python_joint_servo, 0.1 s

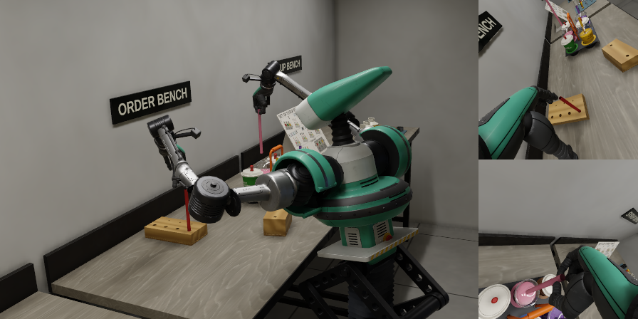R joints 115 24 -59 55 -131 100 -139, 686 -233 356, 0 0 -100, 92 -39 0, 3, tips 17 32 107, 18 57 108, 7 44 72, -9 40 65, -21 39 58. L joints -47 94 86 102 117 -84 -29, 459 360 263, 0 0 -100, -64 77 0, 96, tips 15 12 123, 21 -106 124, 4 -106 125, -13 -107 122, -28 -104 102. Torso joints 176. Base. Camera -902 1295 751, 73 -64 -26, -67 -74 -5
right.servo_j([2.012, 0.419, -1.038, 0.954, -2.285, 1.749, -2.426])
right.gripper.move(0.003)
right.move_thumb(0.017, 0.032, 0.107)
right.move_index(0.018, 0.057, 0.108)
right.move_middle(0.007, 0.044, 0.072)
right.move_ring(-0.009, 0.040, 0.065)
right.move_little(-0.021, 0.039, 0.058)
left.servo_j([-0.815, 1.641, 1.505, 1.780, 2.040, -1.462, -0.505])
left.gripper.move(0.096)
left.move_thumb(0.015, 0.012, 0.123)
left.move_index(0.021, -0.106, 0.124)
left.move_middle(0.004, -0.106, 0.125)
left.move_ring(-0.013, -0.107, 0.122)
left.move_little(-0.028, -0.104, 0.102)
torso.move(0.176)
base.move(0.000, 0.000, 0.000)

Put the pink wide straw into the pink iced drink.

right.servo_j([2.029, 0.416, -1.040, 0.929, -2.288, 1.744, -2.442])
right.gripper.move(0.002)
right.move_thumb(0.017, 0.033, 0.106)
right.move_index(0.019, 0.056, 0.108)
right.move_ring(-0.010, 0.040, 0.065)
right.move_little(-0.021, 0.039, 0.059)
left.servo_j([-0.815, 1.639, 1.505, 1.781, 2.041, -1.462, -0.505])
